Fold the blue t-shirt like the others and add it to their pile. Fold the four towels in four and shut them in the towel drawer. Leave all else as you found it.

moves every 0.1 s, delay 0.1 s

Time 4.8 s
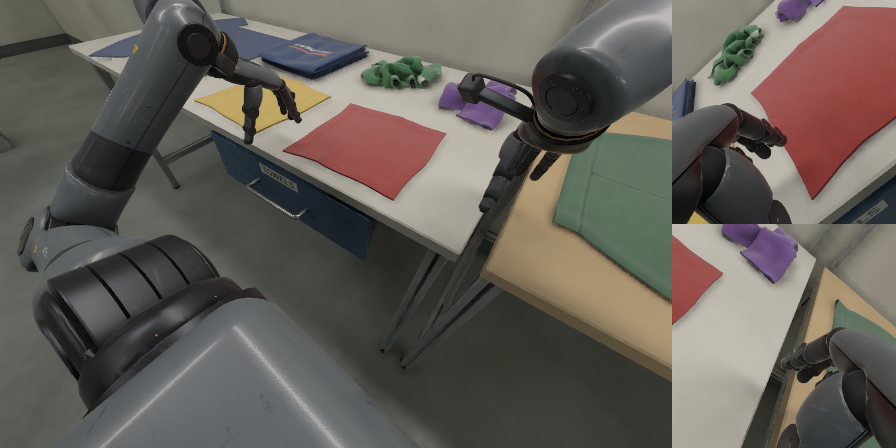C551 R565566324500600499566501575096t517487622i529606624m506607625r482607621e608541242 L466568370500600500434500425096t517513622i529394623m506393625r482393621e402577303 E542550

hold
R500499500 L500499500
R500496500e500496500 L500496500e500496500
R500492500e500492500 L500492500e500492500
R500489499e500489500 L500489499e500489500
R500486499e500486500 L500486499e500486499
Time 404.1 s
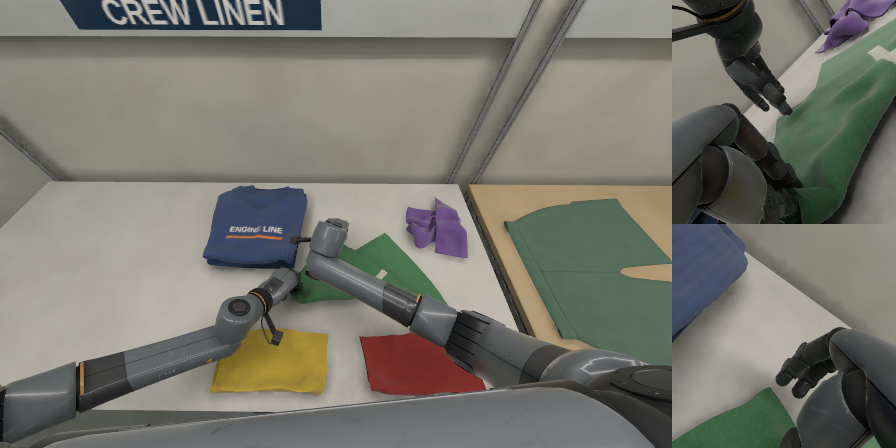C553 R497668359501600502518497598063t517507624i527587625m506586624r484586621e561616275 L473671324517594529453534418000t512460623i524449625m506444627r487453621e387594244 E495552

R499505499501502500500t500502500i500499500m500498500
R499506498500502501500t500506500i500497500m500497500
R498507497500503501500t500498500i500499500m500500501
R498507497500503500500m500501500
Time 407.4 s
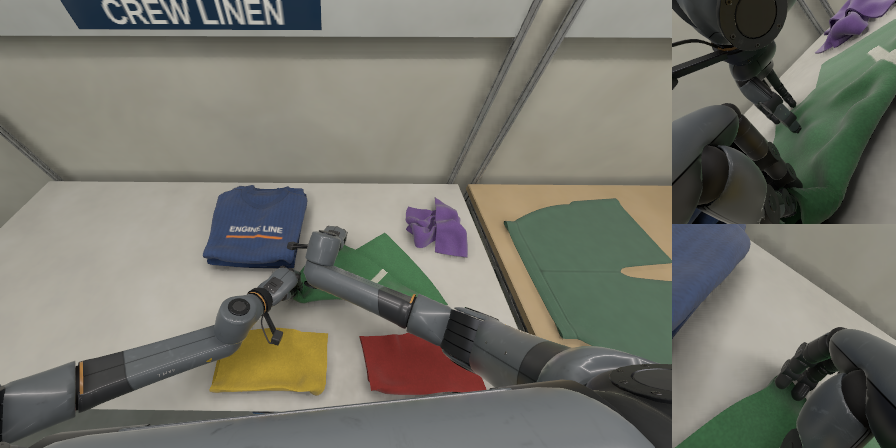C553 R495675358500600503526497597051t516511624i526579625m506580625r485579621e559615277 L473670324517594529453534419000t512460623i524449625m506444627r487453621e387594245 E495552

Rt501511500i499494500m500495500r500495500
R502506501t501498500i500495500m500495500r500495500
R502505501t502514497i499491498m500496499r501493500
Rt504531491i499482494m500490497
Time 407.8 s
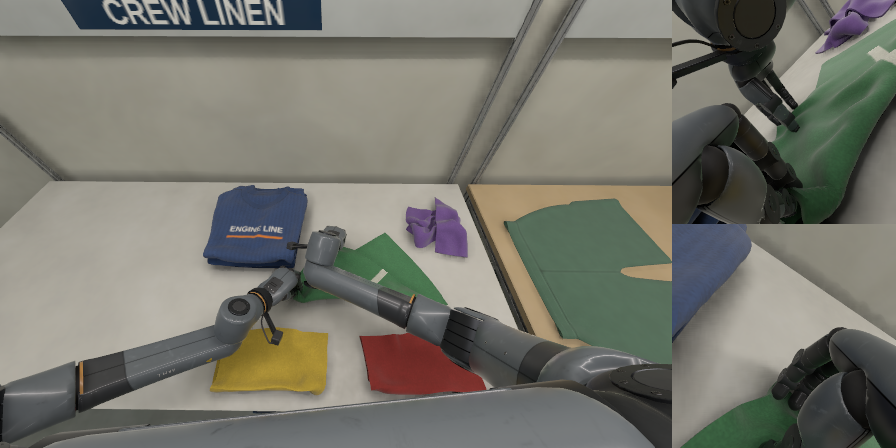C553 R495675358500600503526497597036t516517624i526569625m506570625r485570621e559615277 L473670324517594529453534419000t512460623i524449625m506444627r487453621e387594245 E495552

Rt505544483i498477491m500487495r500494500
R502504500t504532488i499483494m500489497r500495500
R501503500t502516494i499489497m500493499r500495500
R501504499t501510497i499492499m500495500r500495500
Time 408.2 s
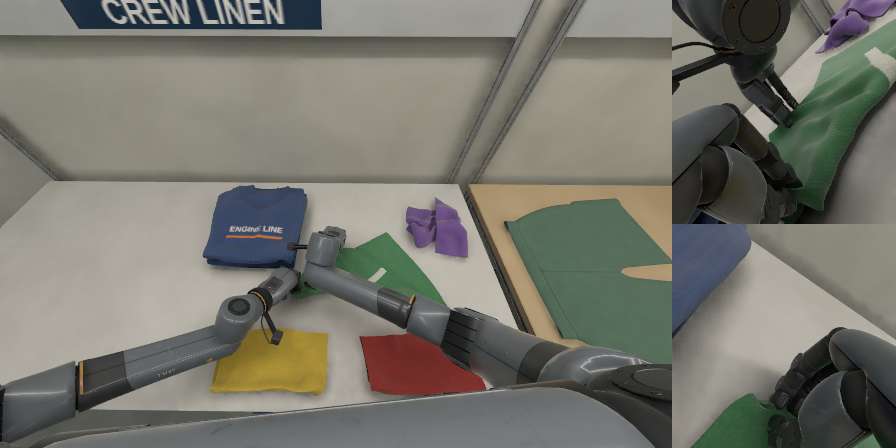C553 R495676358500600503526497596004t518539620i524557622m506562622r486562621e559615276 L473670324517594529453534419000t512460623i524449625m506444627r487452621e387594244 E495552

Rt500504499i499494500r500495500
R502506500t500501500i500496500m500496500r500495500
Rt500499501i500497500r500496500
Rt499498501i500499500m500497500
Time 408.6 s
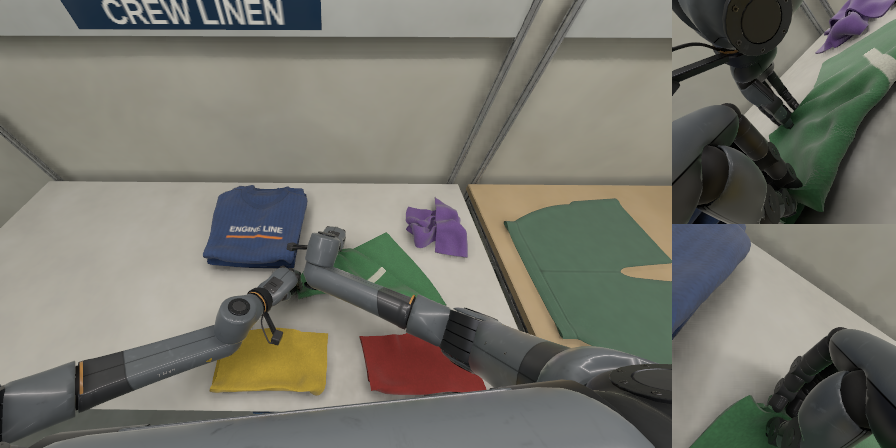C553 R495675358500600504526496596006t518536621i524556623m506561624r487556621e559615277 L473670324517594529453534419000t512460623i524449625m506444627r487452621e387594245 E495552

R501506499t499497501m500498500
Rt499497501i500501500r500499499
Rt499496502i500501501
hold
Ri500501501m500499501
Rm500498500r500499500
Ri500500501m500498500r500498500
Rt499500500i500498499m500497499
R502506499t501513496i499491497m500493498
R502505498t503526489i499483493m500489496
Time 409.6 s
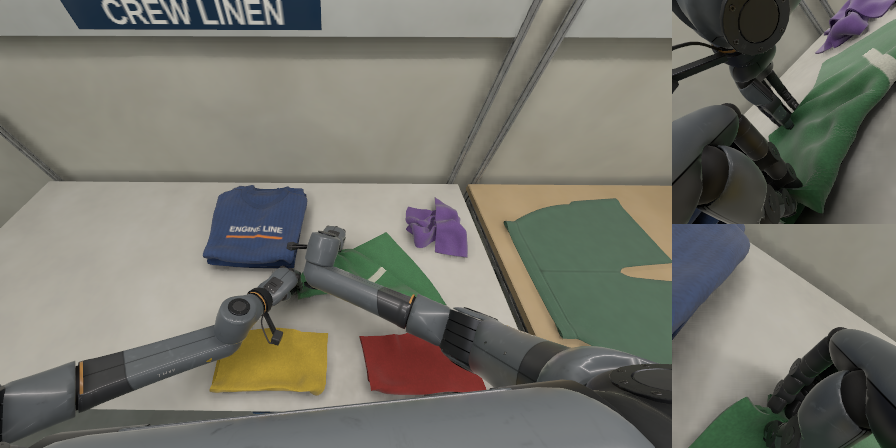C553 R495675358500600504526496596007t518534622i524555624m506560624r487553621e559615277 L473670324517594529453534419000t512460623i524449625m506444627r487452621e387594245 E495552

R501504499t504535482i498479490m500486495
Rt504535482i498479489m500487494r500499500
Rt504535482i498479489m500487494r500498500
Ri498478489m500486494r500497500
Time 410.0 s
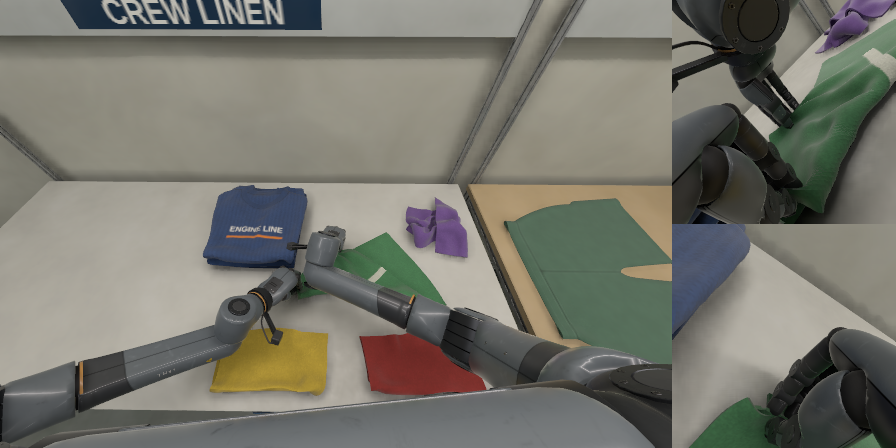C553 R495675358500600504526496596002t518537622i524554624m506558624r487552621e559615277 L473670324517594529453534419000t512460623i524449625m506444627r487452621e387594245 E495552

Rt504535481i498477489
Rm500485494r500498500
Rt504536481i498476488r500498500
R502504499m500485493r500498500
Rt505537480i498476488m500485493
Rm500484493
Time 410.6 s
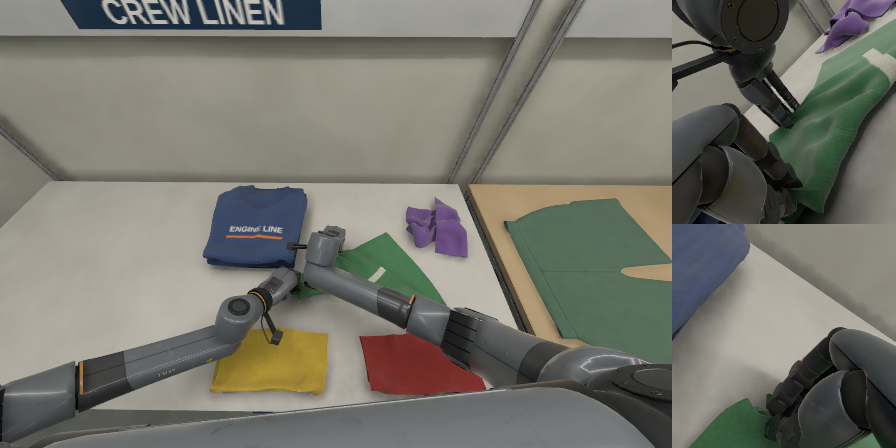C553 R495675358500600504526496596002t518537622i524553625m506557625r487549621e559615276 L473670324517594529453534419000t512460623i524449625m506444627r487452621e387594245 E495552

Ri498475488
Rt505538480
Ri498475487
Rt505539479i498475487m500484492
R502504499 L500500501
R504500499t505540479 L500497502
R507495500500500499500 L501492503
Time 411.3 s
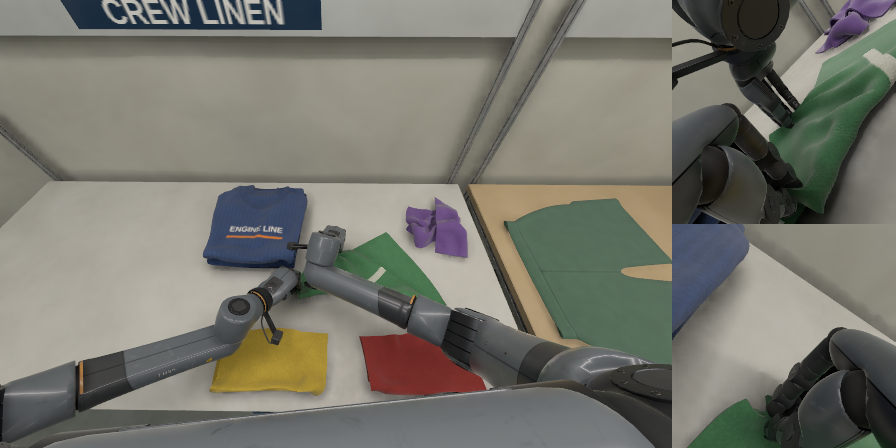C553 R496674358500600504526496596001t518536623i524553625m506554625r487548621e560615276 L473670324517594529453533418000t512460623i524449625m506444627r487452621e387594245 E495552

R511488501502500499500i498474487 L502486506
R513481502i498473486m500485492 L503482508
R515477503502500499500t505540478 L503479509499499501500
R516475503503500499500i498473486 L503477510
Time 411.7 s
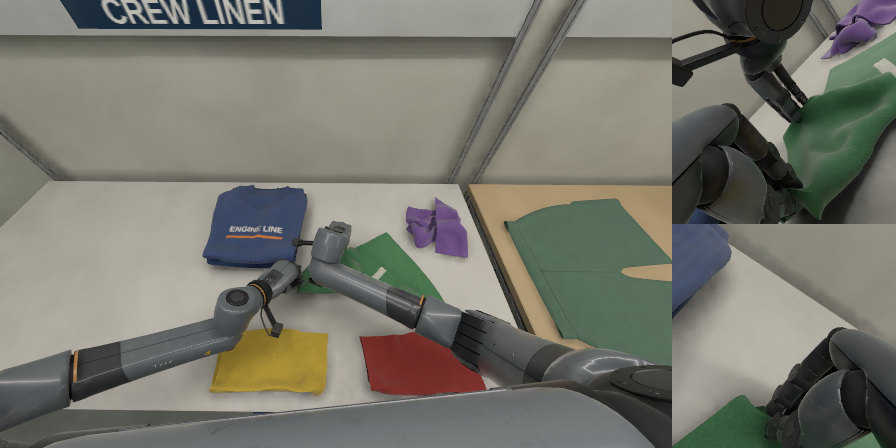C553 R501667359502600507526493596000t518537623i524553625m506554625r487548621e565615275 L474662327516594529453533418000t512460623i524449625m506444627r487452621e385589249 E495552

R515475504503500499500 L503477511499500500500e495482517
R515474504503501498500m500484492 L503477512
R514475505503501498500e512495503 L503477512499500501500
R513476505503500499500e512495504 L503476512
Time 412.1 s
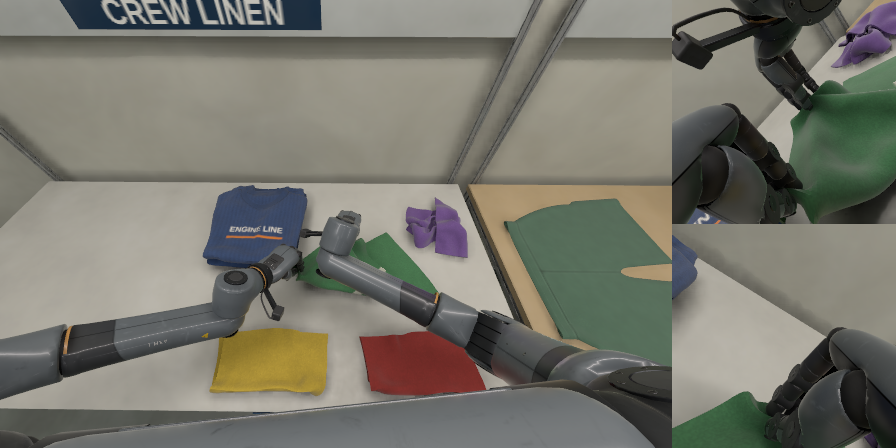C553 R508656361503599511526488596000t518537623i524552625m506554625r487548621e571614275 L475652332516595527453531418000t512460623i524449625m506444627r487452621e383582256 E495552

R512475506502500499500i498473486 L503475514500500500500
R511476506502501499500 L503476514
R511476506503501499500 L503476515501501499500
R510476507503500499500 L503477516
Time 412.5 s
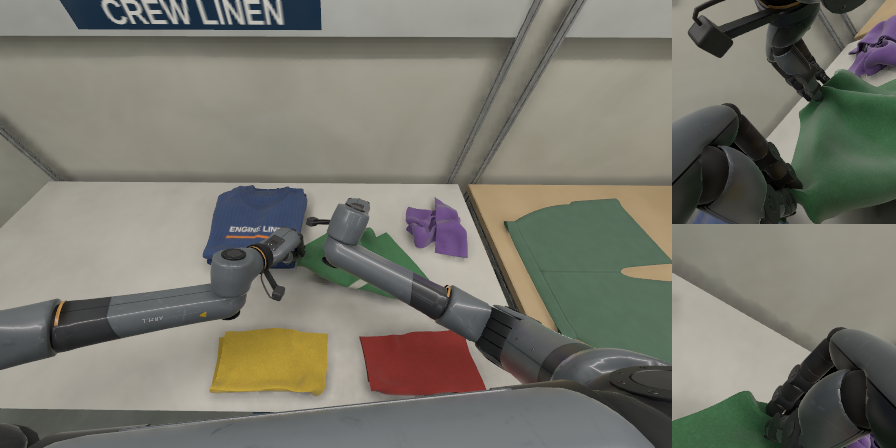C553 R513645363504599515527484595000t518537623i524552625m506554625r487548621e574612276 L476642338516595527452532418000t512460623i524449625m506444627r487452621e383576262 E495552

R510476508503500499500 L503476517501501500500
R511478509503501499500 L503476517501501500500
R511477510503501499500e506493508 L503475518501501499500e501483513
R509477509502501499500 L503476519501501499500e502483513
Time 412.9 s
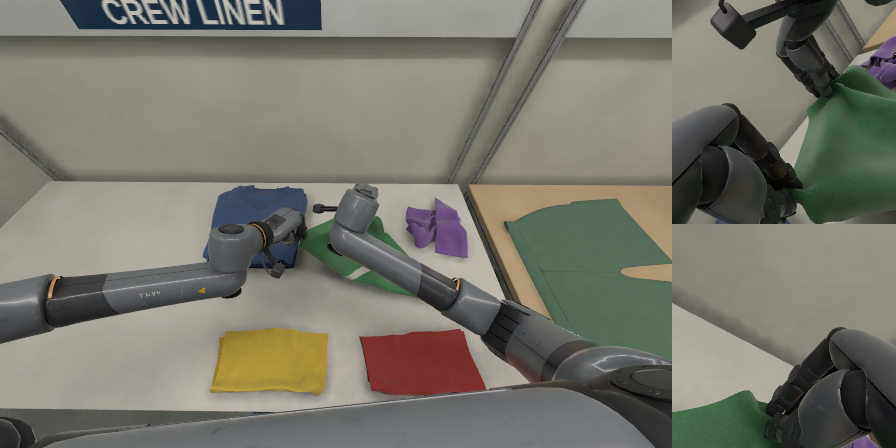C553 R517635367506598519527480594000t518537623i524552625m506554625r487548621e577610279 L478631346518594528451533420000t512460623i524449625m506444627r487452621e383569267 E495552

R509477510502501499500 L503476519501501499500e502484512
R509478510503501499500 L503476519501501499500e503484512
R509478510503500499500 L502476519501501500500
R509477511503500499500 L503475519502501500500
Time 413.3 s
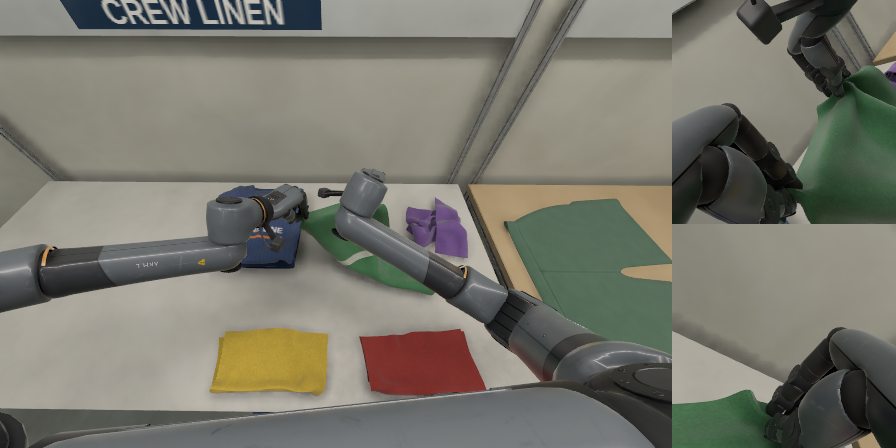C553 R521625372507597523527476593000t518537623i524552625m506554626r487548621e578607282 L479621354519594529449535421000t512460623i524449625m506444627r487452621e384562273 E495552

R509477511503501499500 L503475519
R509478510503501499500 L503476520501501499500
R508478510503501499500 L503476520501501499500
R507478510503501499500 L503476519
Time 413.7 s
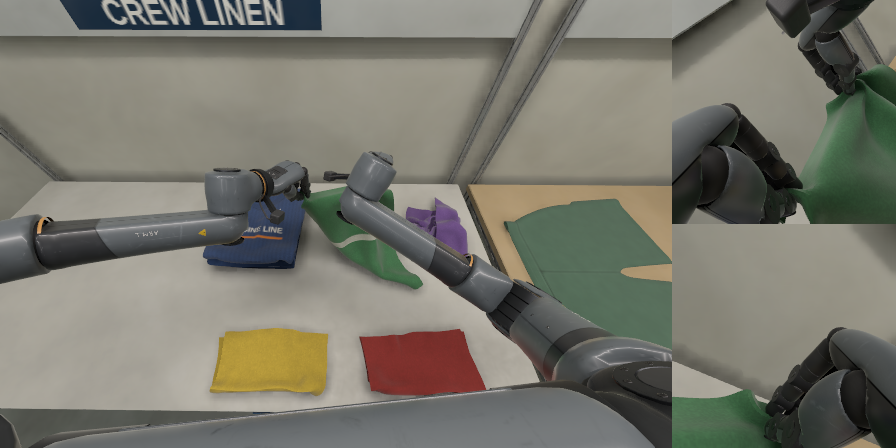C553 R524615377508596527528472592000t518537623i524552625m506554626r487548621e579605285 L481611363521593530449537422000t512460623i524449625m506444627r487452621e387556277 E495552

R508477511503500499500 L503476518502501499500
R508478510503500498500 L502476518502501499500
R507478510504501498500e504491510 L502476518502501499500
R507477510504501498500 L503476519503501498500
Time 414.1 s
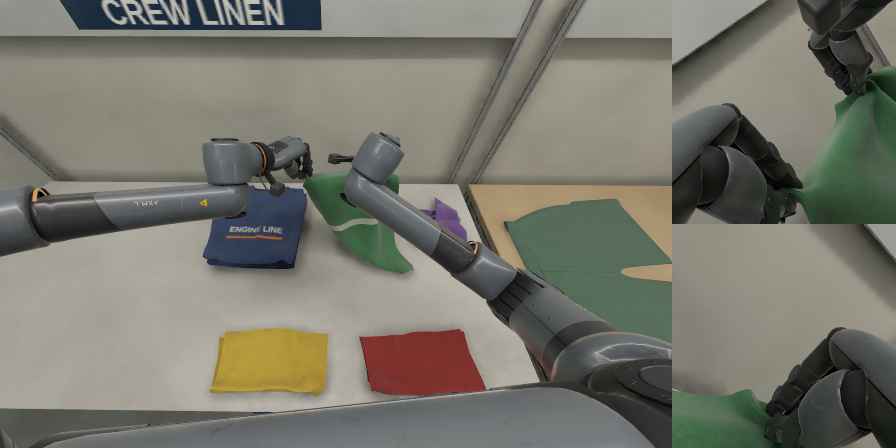C553 R527605382510594532528467590000t518537623i524552625m506554626r487548621e579601289 L483600371523592532448539424000t512460623i524449625m506444627r487452621e389549281 E495552

R508478510504500499500e501495505 L503477518e507487508
R507478511504500499500e502491507 L502476518503500499500e507485508
R507478511504501498500 L502476519503501498500
R507478510504501498500 L502477518503501498500
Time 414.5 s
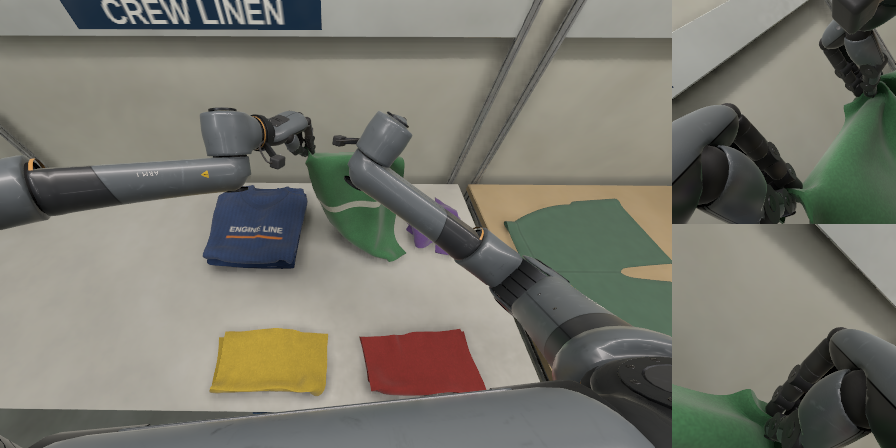C553 R530595387512592537528461588000t518537623i524552625m506554626r487548621e580597293 L485590379526590535448544427000t512460623i524449625m506444627r487452621e392544285 E495552

R507479511504500498500 L502476519503501499500
R507479511504500498500 L503476519502500499500
R507478511504500499500 L503476519503500498500
R507478511504500499500 L503477519503501498500
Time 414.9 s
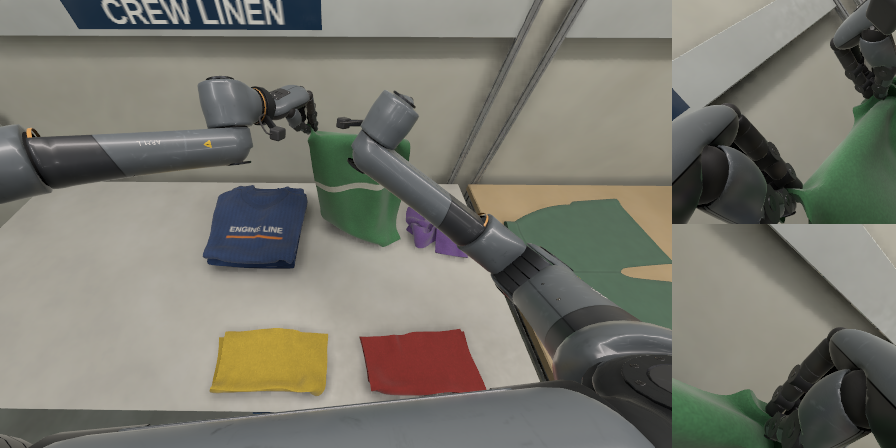C553 R532585391514590542527456585000t518537623i524552625m506554626r487548621e580594296 L487580387529588538448548429000t512460623i524449625m506444627r487452621e396539288 E495552

R506479511504501498500 L502477519503501499500
R506479512504501498500 L501476518503500499500
R506481511504500498500 L501479517502500499500
R505482509504500499500i498472486e503490506 L501481516502501499500
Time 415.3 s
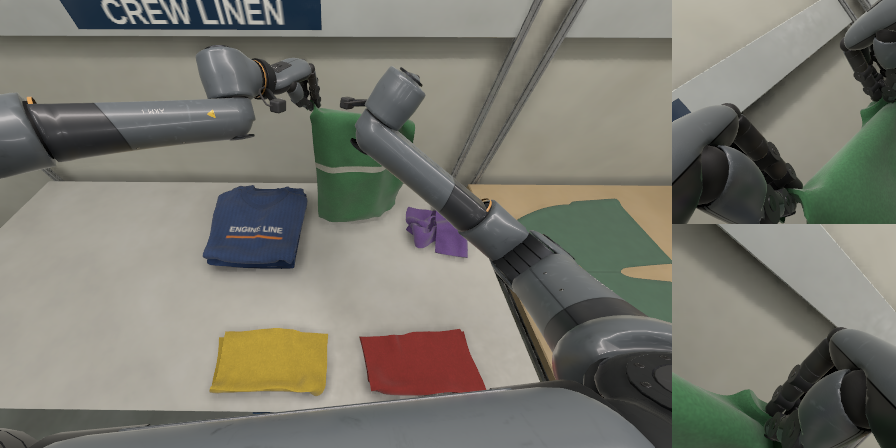C553 R535576397516587547526450583000t518537623i524552625m506554626r487548621e579590299 L489570395531586540448551432000t512460623i524449625m506444627r487452621e402532291 E495552

R505487507503501499500 L501485512502500499500
R504491505 L500489509
R502495503 L498494505501500500500
hold
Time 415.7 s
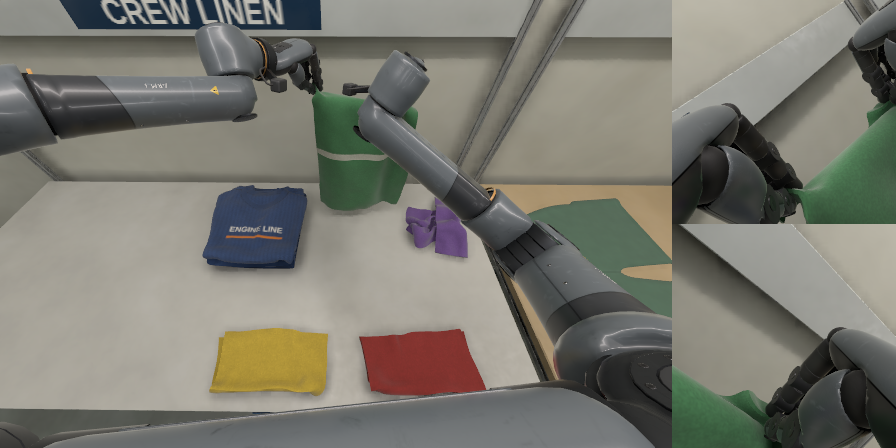C553 R536571399516585549527448581000t518537623i524552625m506553626r487548621e579587301 L490565399533585542448553433000t512460623i524449625m506444627r487452621e405529293 E495552

hold
L498500500500499500500
L498500500
hold
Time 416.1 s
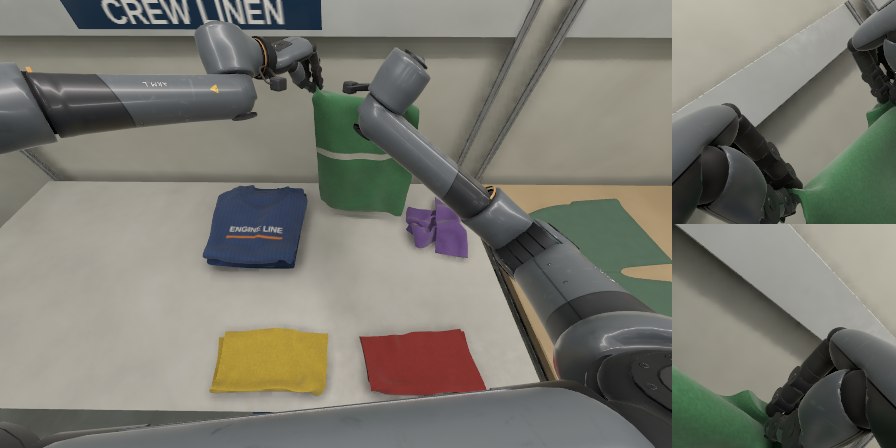C553 R536571399516585549527448581000t518537623i524552625m506553626r487548621e579587301 L490565399533585542448553433000t512460623i524449625m506444627r487452621e405529293 E495552

hold
hold
hold
B497500499
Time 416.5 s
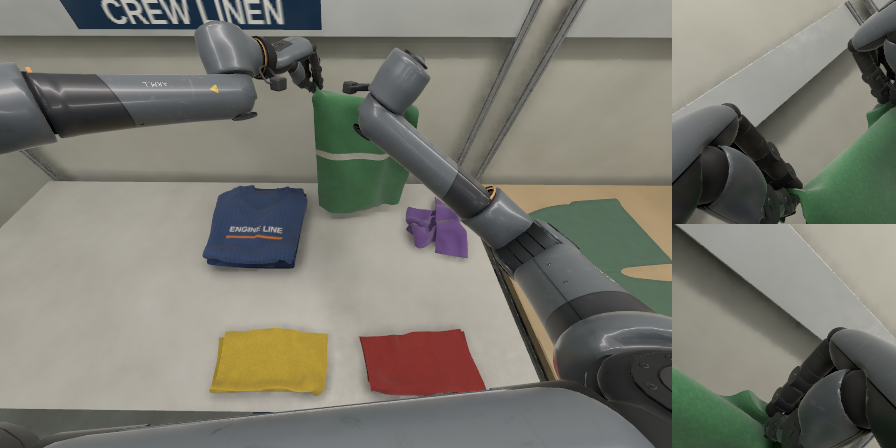C553 R536571399516585549527448581000t518537623i524552625m506553626r487548621e579587301 L490565399533585542448553433000t512460623i524449625m506444627r487452621e405529293 E495552

B486500497
B470500494
B456500491
B449501488
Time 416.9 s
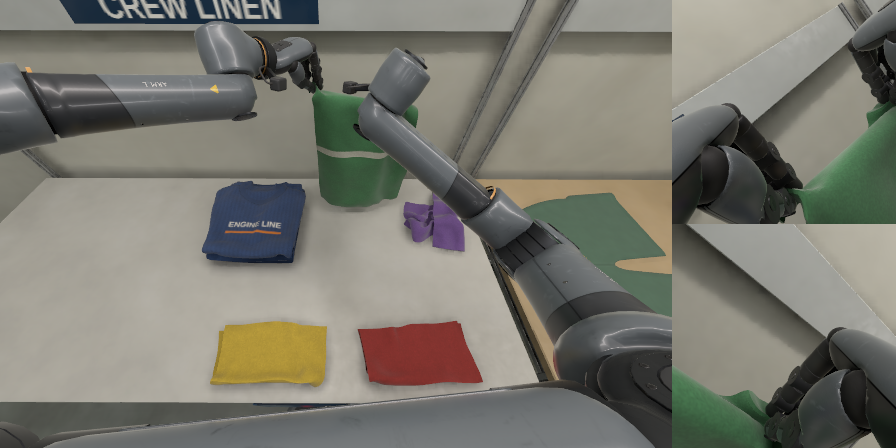C553 R536573398517586548527449582000t518537623i524552625m506553626r487548621e580587296 L490567397533585541448553433000t512460623i524449625m506444627r487452621e405529287 E495552

R503495486 B447501487
B453501490
B463500494
B478500497
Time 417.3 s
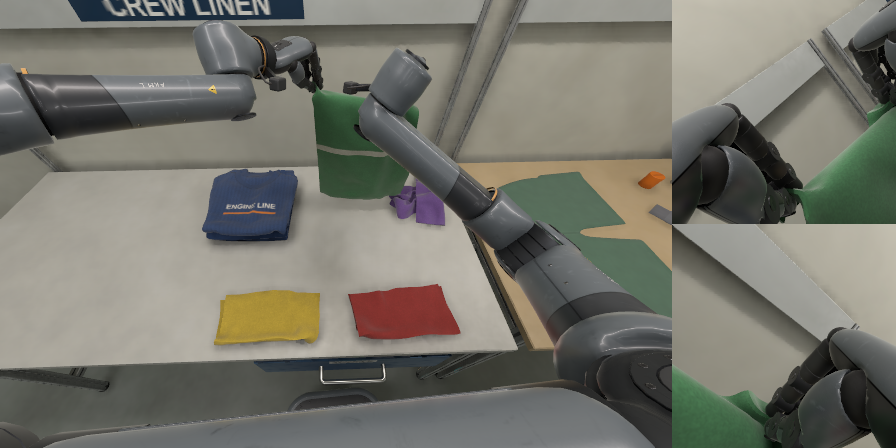C552 R535569400516585551527447580000t518537623i524552625m506554626r487548621e579587306 L490562399533584543448554434000t512460623i524449625m506444627r487452621e403529297 E495552

hold
hold
hold
hold
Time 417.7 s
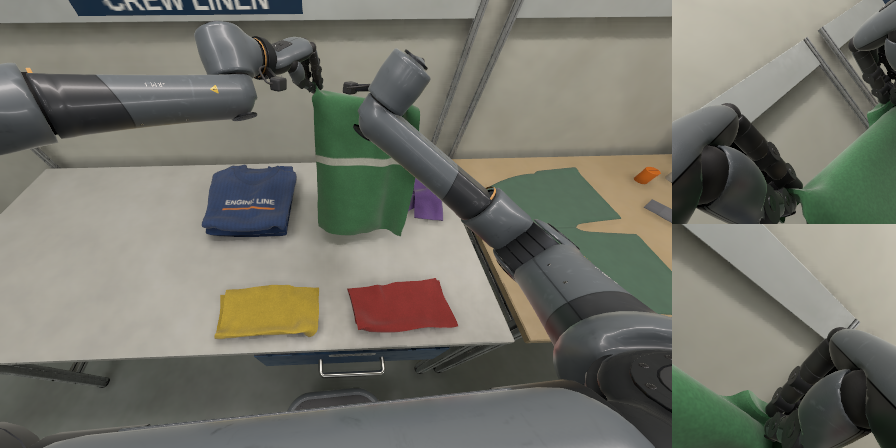C553 R536573399516586549527449581000t518537623i524552625m506554626r487548621e580587299 L490566398533585541448553433000t512460623i524449625m506444627r487452621e405529290 E495552

hold
hold
hold
hold
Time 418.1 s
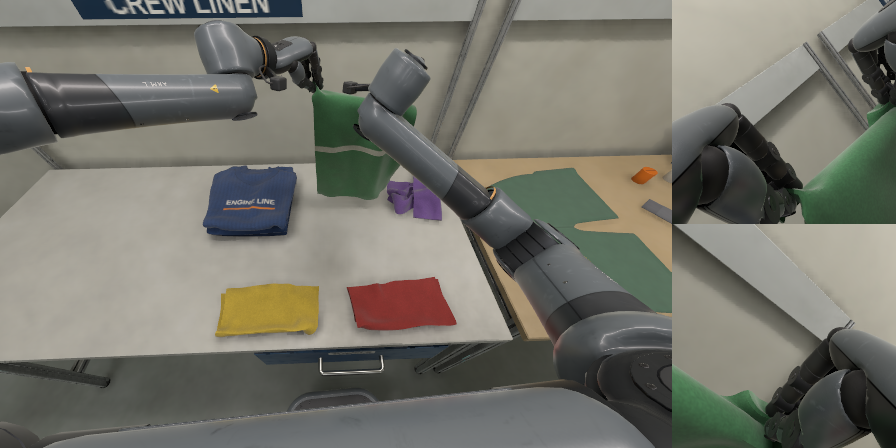C552 R535571399516585550527448581000t518537623i524552625m506554626r487548621e579587303 L490564399533584542448554434000t512460623i524449625m506444627r487452621e404529294 E495552

hold
hold
R500498496 L501497496
R500498497
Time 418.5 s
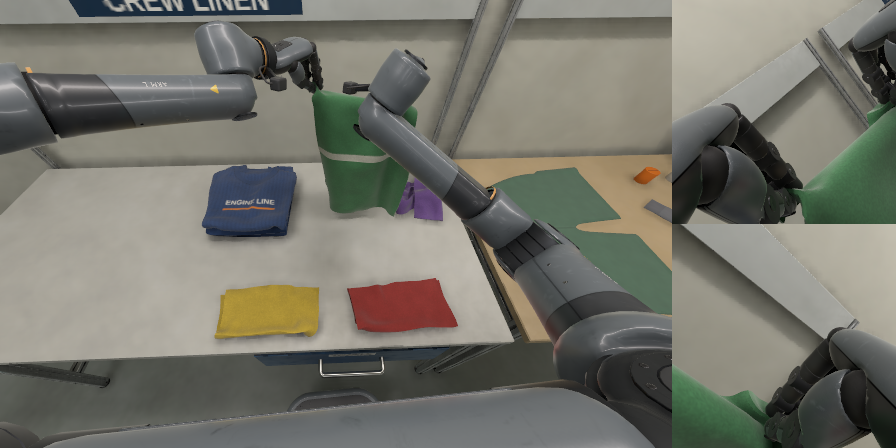C553 R535571399516585549527448581000t518537623i524552625m506554626r487548621e579587301 L490565399533585542448553433000t512460623i524449625m506444627r487452621e405529293 E495552

R499500501500500500500 L498500501
R497502507 L494503507500499500500
R494502511500499500500 L492503511500498500500
R491502514 L489502513500496500500
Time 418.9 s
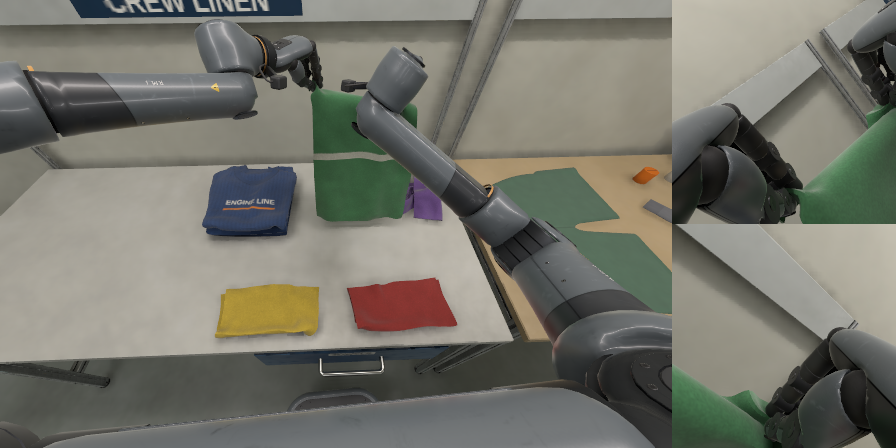C553 R534571401516585549527448581000t518537623i524552625m506554626r487548621e578586302 L489565401533585542449553433000t512460623i524449625m506444627r487452621e405529293 E495552

R488502517 L487501515500495500500
R487503519501499499500 L487502516500495501500
R486504520501498499500 L486504518500494501500
R487505520500498500500 L486505519500494501500
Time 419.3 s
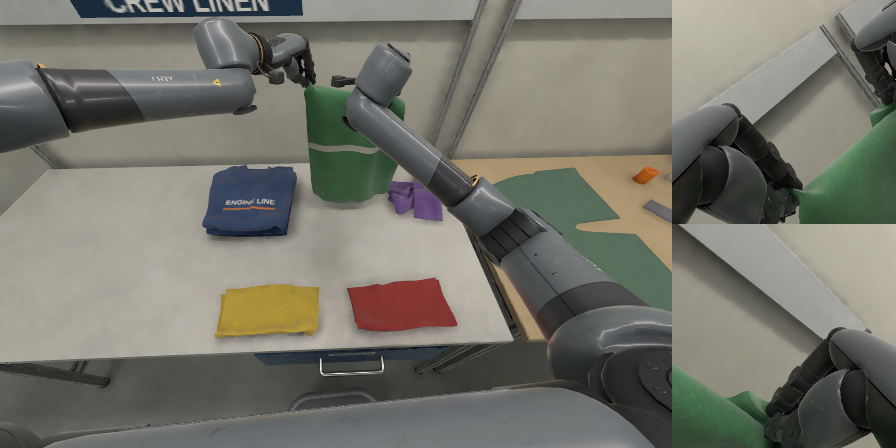C553 R529572410516585550525447581000t518537623i524552625m506554626r487548621e572583306 L484566408529585544454553429000t512460623i524449625m506444627r487452621e408530295 E495552

R487506519500498500500 L487506519500494501500
R488506518501498500500 L488506517500494500500
R488508517 L488507516500495500500
R488509517501499500500 L487508517501496501500
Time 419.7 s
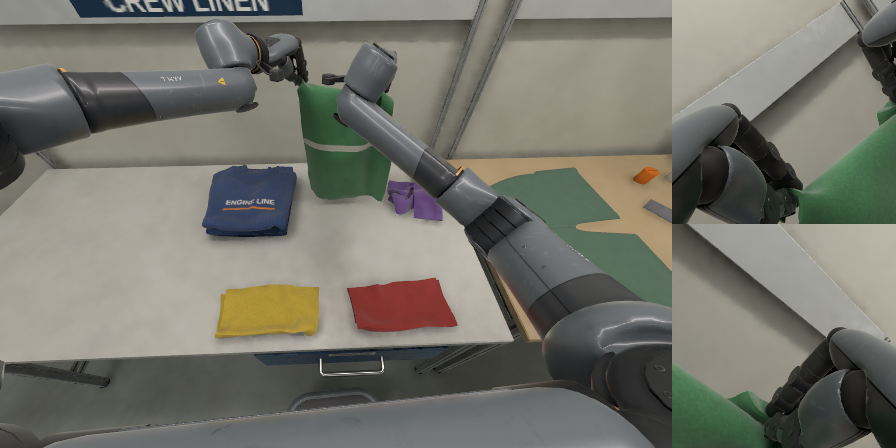C553 R523575418514585551523447582000t518537623i524552625m506553626r487548621e565580309 L479569416526585546459553425000t512460623i524449625m506444627r487452622e411533298 E495552

R488513517 L488512517
R489519518 L488517518500499500500
R490522516 L489519517
R492521512 L491518513
